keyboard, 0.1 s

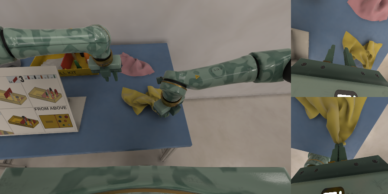R 86 516 246, 0 100 1, 82 0 58, 2. L -149 444 384, -1 99 14, 100 1 7, 29. Base. Head 0 57. Camera 593, 0 84 54, 100 0 0

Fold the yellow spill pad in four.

R> a2 f4 s9 e3 x2
